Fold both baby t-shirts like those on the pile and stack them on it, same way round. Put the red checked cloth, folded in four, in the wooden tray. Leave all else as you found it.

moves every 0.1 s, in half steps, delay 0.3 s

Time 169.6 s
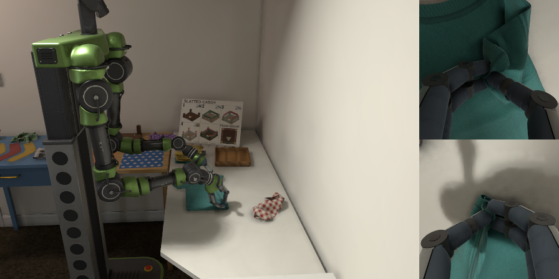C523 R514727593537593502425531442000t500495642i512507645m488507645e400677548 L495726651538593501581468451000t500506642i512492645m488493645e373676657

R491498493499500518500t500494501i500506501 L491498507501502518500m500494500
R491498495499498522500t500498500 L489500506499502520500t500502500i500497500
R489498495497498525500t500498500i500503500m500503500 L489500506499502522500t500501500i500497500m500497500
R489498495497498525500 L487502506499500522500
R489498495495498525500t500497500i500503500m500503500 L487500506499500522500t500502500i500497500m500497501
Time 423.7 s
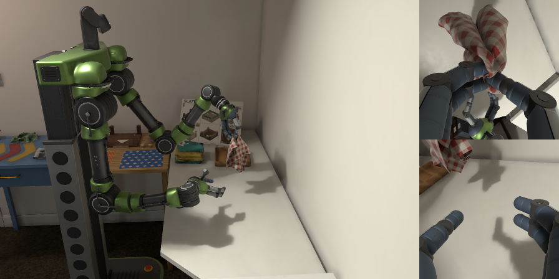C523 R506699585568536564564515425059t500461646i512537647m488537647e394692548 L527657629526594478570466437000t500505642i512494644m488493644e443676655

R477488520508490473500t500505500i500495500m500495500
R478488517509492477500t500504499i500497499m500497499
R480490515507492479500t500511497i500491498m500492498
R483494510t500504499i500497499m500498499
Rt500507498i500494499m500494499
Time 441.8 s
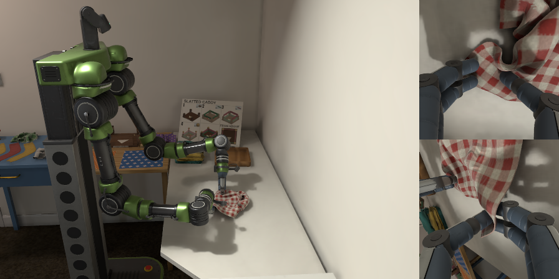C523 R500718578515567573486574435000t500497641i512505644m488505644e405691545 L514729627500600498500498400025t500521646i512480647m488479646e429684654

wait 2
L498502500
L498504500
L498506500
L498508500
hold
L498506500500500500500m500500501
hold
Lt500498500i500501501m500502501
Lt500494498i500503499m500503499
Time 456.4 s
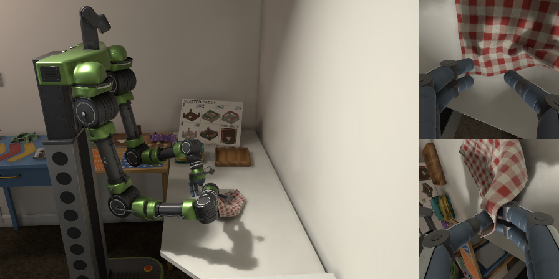C523 R503702563510564576492577436000t500497641i512505644m488505644e416690540 L485718593497600506546507411036t500527645i512474646m488474646e408690647

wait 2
L498504502
L498510502500498500500
L497518505498496498500
L497524505498494498500
L497526507498492498500
L497528507500492500500
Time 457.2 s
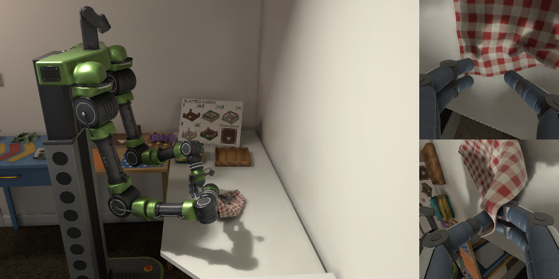C523 R503702563509564576492577436000t500497641i512505644m488505644e416690540 L485720593497600506546507411036t500527645i512474646m488474646e408690647

L497528507500492498500
L497528507498494498500
L497524505498494498500
L497520505
L496514503500496500500
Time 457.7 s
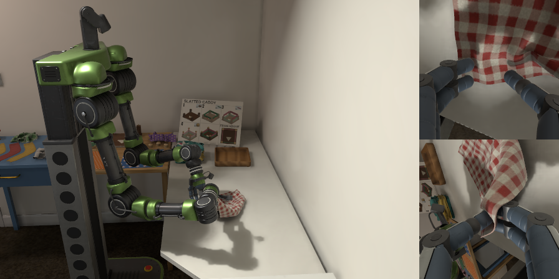C523 R503702563509564576492577436000t500497641i512505644m488505644e416690540 L484725594497600505550506414036t500527645i512474646m488474646e405690648

hold
hold
hold
hold
L498500502
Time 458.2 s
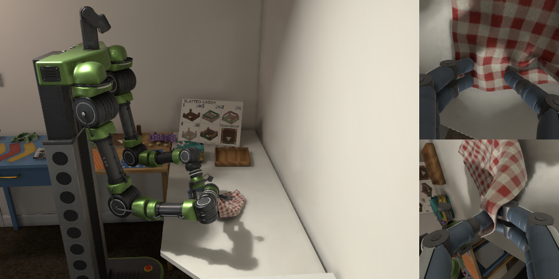C523 R503702563509564576492577436000t500497641i512505644m488505644e416690540 L484729594497600505553505415036t500527645i512474646m488474646e404690650

L498504502
L498506502
L498508502
L498510502
R498498502
L496508503
L496506503t500502501
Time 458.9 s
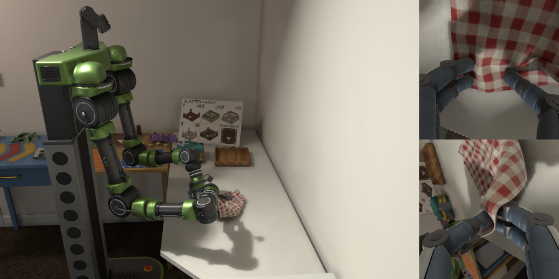C523 R503702563510564576492577436000t500497641i512505644m488505644e416690540 L484729594498600504553505415035t500526645i512474646m488474646e404690650

Lt500499500i500502500m500501500
Lt500494499i500505499m500505499
Lt500487496i500510497m500510497
L498506502502500502500t500481493i500515495m500516495
L498504502502500502500t500481493i500516495m500516495
L500502500502500502500t500489497i500510498m500510498
L498502500502500502500t500496500i500505500m500505500
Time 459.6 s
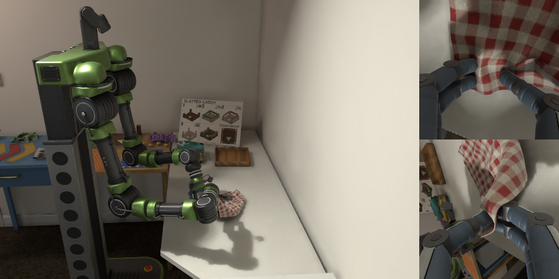C523 R503702563509564576492577436000t500497641i512505644m488505644e416690540 L484730594498600504553505415021t500518643i512480645m488480645e403691650

L498504500502500502500t500502503i500500502m500500502
L498506500502500502500t500503503i500499502
L498510500t500507504i500496502m500496502
L498510500502500502500t500510504i500493503m500493503
L498508500t500511504i500492503m500493503
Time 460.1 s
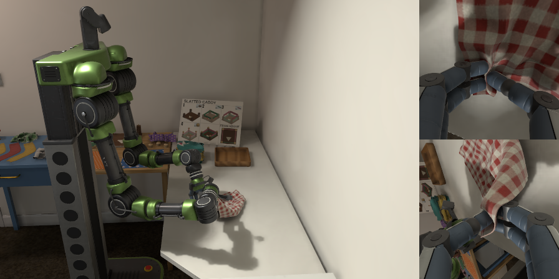C523 R503702563510564576492577436000t500497641i512505644m488505644e416690540 L484731594496600506553507415000t500506640i512491643m488491643e404690649

L498508500502500502500t500512505i500492503m500492503
Lt500513505i500492503m500492503
Lt500513505i500493503m500493503
Lt500514506m500494503
Lt500514505i500496502
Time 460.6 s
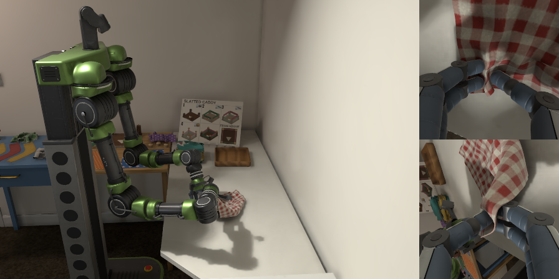C523 R503702563510564576492577436000t500497641i512505644m488505644e416689540 L485730593496600507553508415008t500511642i512485645m488486645e405690649

Lt500515505
Lt500515505
Lt500515505i500499501
Lt500507503i500502500m500502500
L496512503502500502500t500499500i500507498m500507498
L498508502t500493497i500511496m500511496
L498506502505500503500t500487495i500514495m500514495
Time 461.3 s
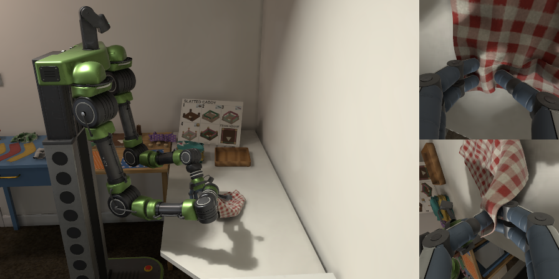C523 R503702563510564576492577436000t500497641i512505644m488505644e416689540 L485729593496600506553507415018t500515645i512480648m488480648e405690648

Lt500484493i500515494m500515494
Lt500484492i500514494m500514494
L498502500502500502500t500484492i500514494m500514494
Lm500514494
L498504500502500502500t500483491i500513494m500515493
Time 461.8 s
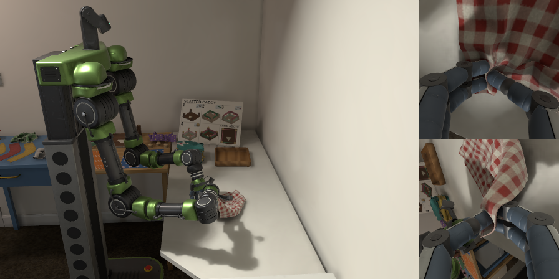C523 R503702563509564576492577436000t500497641i512505644m488505644e416690540 L485730593495600508553510416000t500506641i512493644m488492644e406690648

L498506500t500482490i500514494m500517493
L498506500502500502500i500514493m500517492
hold
L498506500i500514493
hold
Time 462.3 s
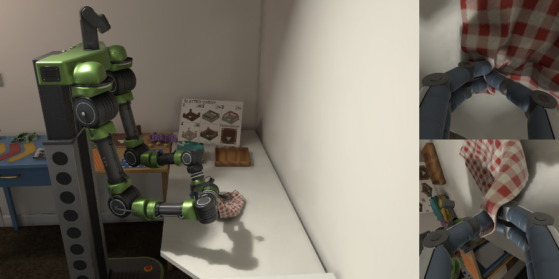C523 R503702563509564576492577436000t500497641i512505644m488505644e416690540 L485730593494599509553511416000t500505641i512494643m488492644e407690648

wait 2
R499496496 L499494504497500496500
R499494492 L497480510495500495500
R501490490 L500468514493500493500
R499486490 L501458518491500493500
R499484494500502500500 L501454520491500495500
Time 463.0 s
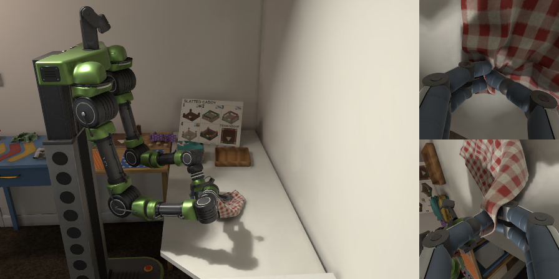C523 R503702563509564576492577436000t500497641i512505644m488505644e416690540 L485730593494599510553511416000t500505641i512495643m488492644e407690647

R497482496 L501452524491500495500
R498480498 L501450524491500495500
R498478500 L504450526491498493500
R498476502502502500500 L504448528489498493500
R499474506502506500500 L506446531487498492500
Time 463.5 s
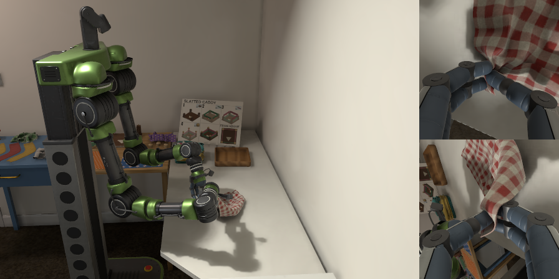C523 R503699561510564576492577436000t500497641i512505644m488505644e417689539 L485722597498600504553504415000t500505641i512495643m488492644e405690649

R497472510502506500500 L509442537487500492500
R498468516502508500500 L512440541487500492500
R499464520502508500500 L514438542487500492500i500514493
R499460524502508500500 L517438546486498490500
R500458526502508500500 L517436548486498490500
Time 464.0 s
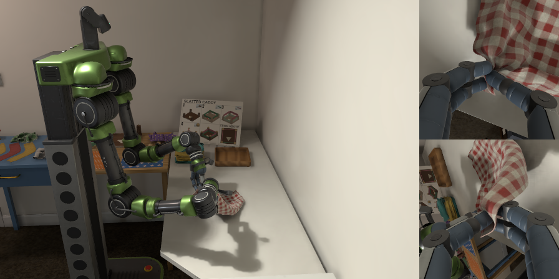C523 R503695562512564576490577437000t500497641i512505644m488505644e416689539 L487711603503600495553494416000t500505641i512495643m488492644e403691652

R500458528502506500500 L519436550486498490500
R500456530502506500500 L519434548487500492500
R500456530504506499500 L519436548487500492500
R500454530504508499500 L516436544487500492500
R498456529504508499500 L514438542487498492500
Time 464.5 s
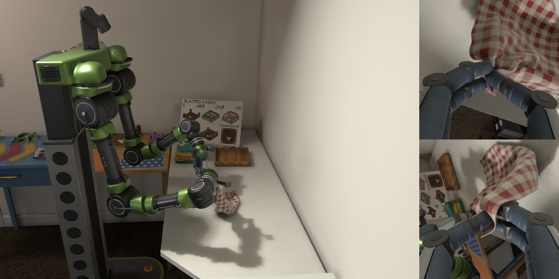C523 R504687567516563576487578439000t500497641i512505644m488505644e414690541 L491698612510598486554482417000t500505641i512495643m488492644e404691654

R498456527502508500500 L514438540489498492500
R499456524502506498500 L514438538489498492500
R499456524502506498500 L513440536489498492500
R499456524504506497500 L511442535489496493500
R497456523504506499500 L509442533491496493500
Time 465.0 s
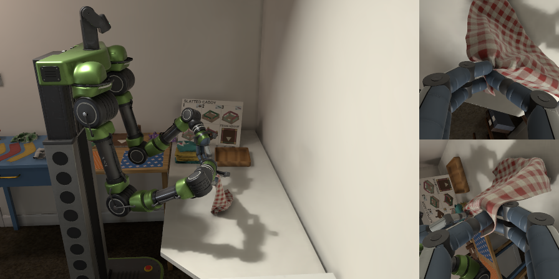C523 R504678572520561576484579441000t500497641i512505644m488505644e413690542 L495686620516596477553472420000t500505641i512495643m488492644e408690655

R497456523504506499500 L509440533491496493500
R497456523504506499500 L509442533491496493500
R497454525502506500500 L508442531491496493500
R497454523502506498500 L508442531489496493500
R497454523502506498500 L508442529489496492500
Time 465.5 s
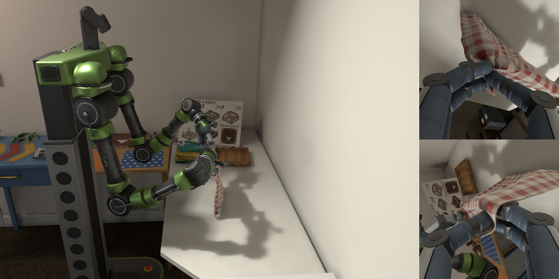C523 R504669577524560577482580443000t500497641i512505644m488505644e414690543 L497674627521593470553464423000t500505641i512495643m488492644e414689657

R497454523504506499500 L508442529489498492500
R497454523504508499500 L506444527491498493500
R495452523 L506444527491496493500
R495456523502506500500 L505448523491496493500
R496466517502504498500 L505460518
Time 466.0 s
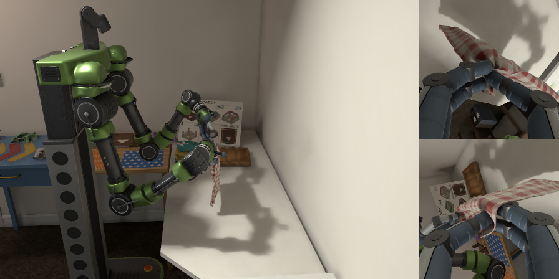C523 R504660582527558576480581445000t500497641i512505644m488505644e415690543 L500662633527589464553455428000t500505641i512495643m488492644e420687660

L501478510
hold
hold
hold
hold
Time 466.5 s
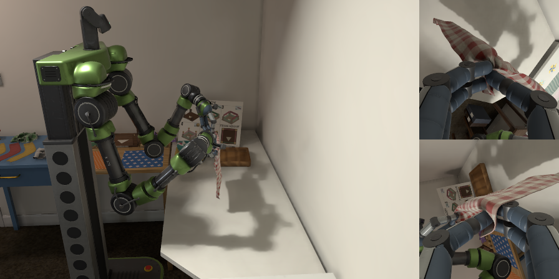C523 R504654585530557576479582447000t500497641i512505644m488505644e417690544 L501654637530587461552450431000t500505641i512495643m488492644e425685663

hold
hold
hold
hold
hold
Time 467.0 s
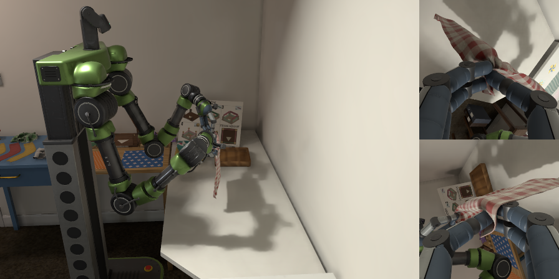C523 R504653585530557576479582447000t500497641i512505644m488505644e417690544 L501654637530587461552450431000t500505641i512495643m488492644e425685663

hold
hold
hold
hold
hold
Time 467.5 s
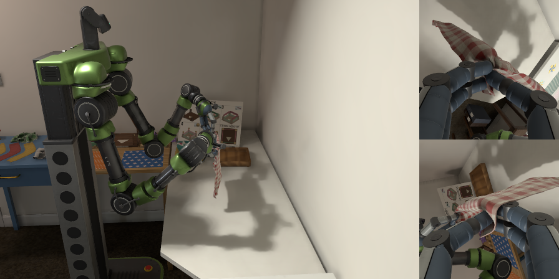C523 R504653585530557576479582447000t500497641i512505644m488505644e417690544 L501654637530587461552450431000t500505641i512495643m488492644e425685663

hold
hold
hold
hold
hold
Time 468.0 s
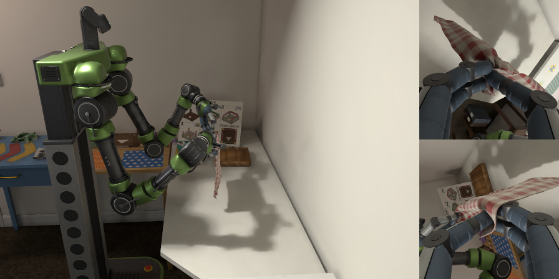C523 R504653585530557576479582447000t500497641i512505644m488505644e417690544 L501654637530587461552450431000t500505641i512495643m488492644e425685663

hold
hold
hold
hold
hold
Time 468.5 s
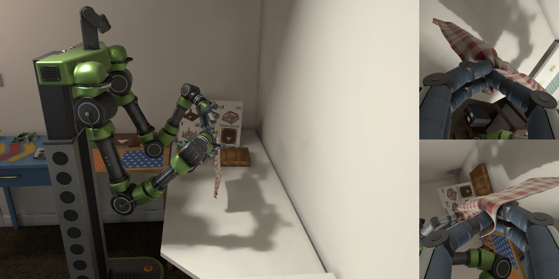C523 R504653585530557576479582447000t500497641i512505644m488505644e417690544 L501654637530587461552450431000t500505641i512495643m488492644e425685663

hold
hold
hold
hold
hold
hold
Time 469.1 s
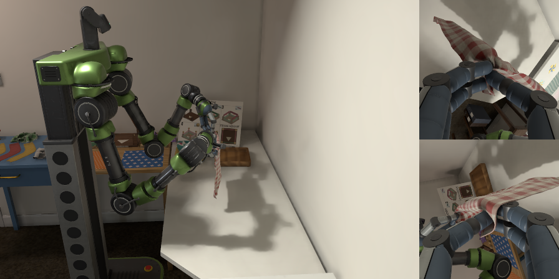C523 R504653585530557576479582447000t500497641i512505644m488505644e417690544 L501654637530587461552450431000t500505641i512495643m488492644e425685663

R492510499 L494516499
R488522500498500502500 L490532499
R484534500 L486546498
R486538500 L488550498
R488540500498498500500 L490552499500500502500
R492538499496498501500 L494552499
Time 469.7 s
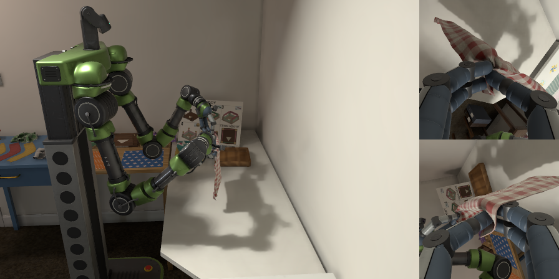C523 R503655585530557576479582447000t500497641i512505644m488505644e415690544 L500657636530587461552450431000t500505641i512495643m488492644e423686663

R498540500 L498550500502500502500
R502540500 L502548500504500501500
R506542501498498502500 L506548499504500501500
R508542501 L510546501504500501500
R512542500498498500500 L512546500503500504500
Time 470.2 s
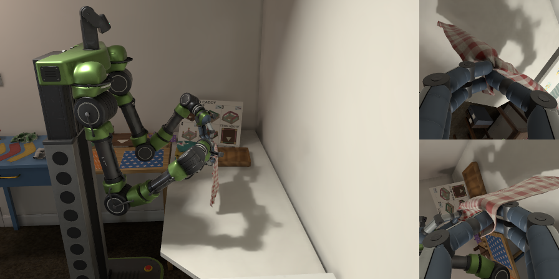C523 R502664585529559575479581445000t500497641i512505644m488505644e410691545 L499668636529587461553451431000t500505641i512495643m488492644e414689661

R514542500498498500500 L516542502
R520540501496498501500 L520540501502500502500
R525538503 L524536501504500501500
R533536501496498501500 L530536500
R536536501 L538534501
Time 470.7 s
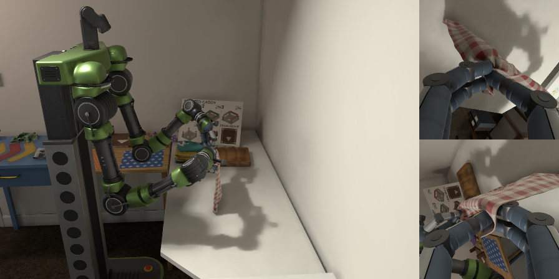C523 R504672585527560575479580444000t500497641i512505644m488505644e409691545 L502677636528589463554454429000t500505641i512495643m488492644e410690660

R543534502496498501500 L545532502502500502500
R547534501 L547532503
R547534503 L547532503502500502500
R547534503496500501500 L547532503504500501500
R545536504496498503500 L547532501
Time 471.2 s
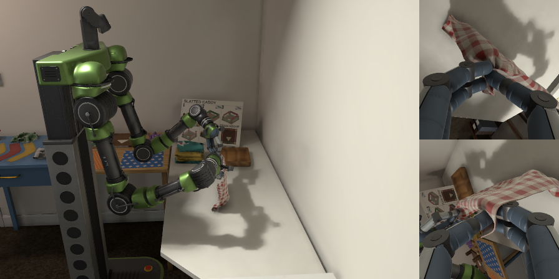C523 R512680585526562574479579442000t500497641i512505644m488505644e413690545 L509685637526590465554456428000t500505641i512495643m488492644e412689660

R545536502 L545534502504500501500
R545540502496498501500 L545536502
R547540501494500501500 L545538502504500501500
R547540501494500501500 L547538501504500501500
R545540502494500501500 L545538502504500501500
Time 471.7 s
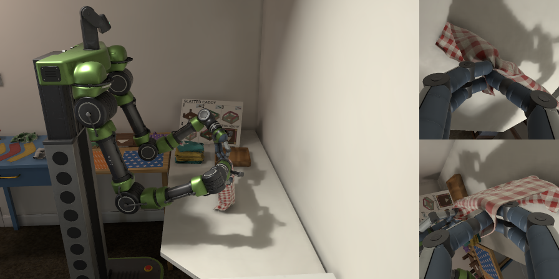C523 R522688586524564573479577440000t500497641i512505644m488505644e421689544 L519692637525591467555458427000t500505641i512495643m488492644e418688660

R543538502 L545536502505498503500
R543538502496498501500 L543534502
R541534502496498501500 L541532502
R539534503494498503500 L539530503502500502500
R537532503 L537530503
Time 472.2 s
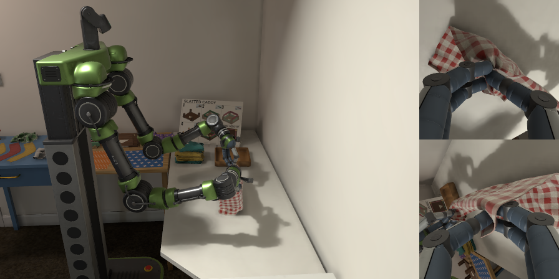C523 R531696586523566571479575437000t500497641i512505644m488505644e428686544 L529700637523592469556461426000t500505641i512495643m488492644e424685660

R535530503494500501500 L536528501504500501500
R535528501494500501500 L535528501
R535528501 L535526501
R533528501496498501500 L533524501502500502500
R531526502496498501500 L531522502
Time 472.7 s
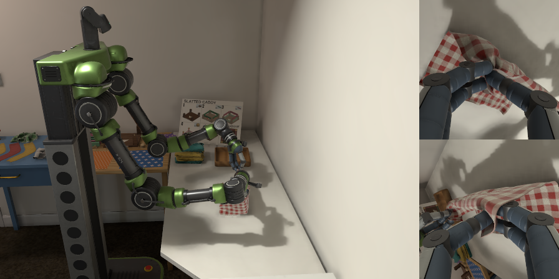C523 R539703587522569569479573435000t500497641i512505644m488505644e436683544 L537706638522593471556464426000t500505641i512495643m488492644e430683661

R520516501 L520514501
L510508501502500500500
hold
hold
R498498500
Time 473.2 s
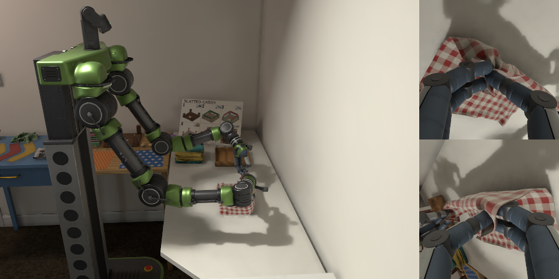C523 R546709587520571568479571433000t500497641i512505644m488505644e444680544 L543711638521594472557465425000t500505641i512495643m488492644e436680661

hold
R494500501 L494500501
R486500498498500500500 L484500500500502500500
R477502497 L476500501
R471502496496498501500 L470500500500502502500
R471504496 L468500501502502502500
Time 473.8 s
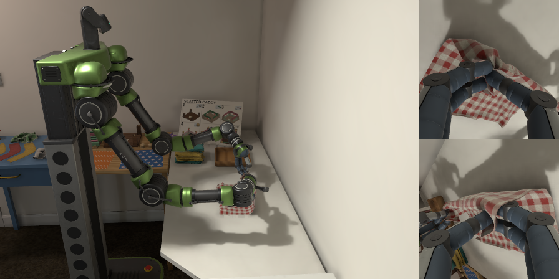C523 R546709587521571568479571432000t500497641i512505644m488505644e444679544 L543711638521594473556465425000t500505641i512495643m488492644e436680661

R471506496496498501500 L468504501502504502500
R471508496496498503500 L470506500
R469508496 L472506500502504502500
R471508496496498501500 L470506500
R469512496496498501500 L470506500502504502500
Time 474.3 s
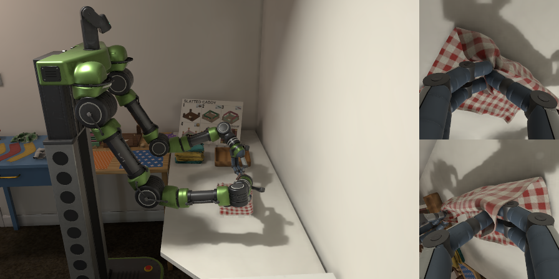C523 R541710586520572566480569431000t500497641i512505644m488505644e440682544 L538712638520594473556467424000t500505641i512495643m488492644e432682660

R471512496496498501500 L468510501
R469514496496498503500 L470512500502504502500
R469516496496498503500 L470516500
R469520496496498501500 L470516500502504502500
R471522496494498501500 L470520500
